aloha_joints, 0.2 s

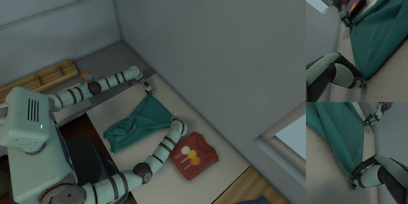R joints 69 18 -24 45 79 -71 -42, 701 -85 15, 26 -8 -96, 30 95 1, 0, tips 15 36 105, 19 48 105, 3 37 105. L joints 67 31 -19 42 97 -85 -43, 684 223 19, 9 3 -100, -38 93 -1, 0, tips 12 -30 106, 15 -42 105, 5 -40 107. Torso joints 183. Base. Camera 347 -417 980, 28 49 -83, 84 -54 -3
[1.168, 0.547, -0.337, 0.728, 1.689, -1.483, -0.753, 0.00, 0.012, -0.030, 0.106, 0.015, -0.042, 0.105, 0.005, -0.040, 0.107, 1.211, 0.320, -0.411, 0.782, 1.382, -1.238, -0.740, 0.00, 0.015, 0.036, 0.105, 0.019, 0.048, 0.105, 0.003, 0.037, 0.105, 0.183, 0.000, 0.000, 0.000]

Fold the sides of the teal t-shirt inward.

[1.181, 0.537, -0.340, 0.720, 1.652, -1.435, -0.834, 0.00, 0.015, -0.051, 0.098, 0.016, -0.031, 0.101, 0.004, -0.033, 0.103, 1.221, 0.323, -0.411, 0.770, 1.372, -1.216, -0.784, 0.00, 0.014, 0.054, 0.097, 0.017, 0.039, 0.101, 0.004, 0.032, 0.101, 0.183, 0.000, 0.000, 0.000]
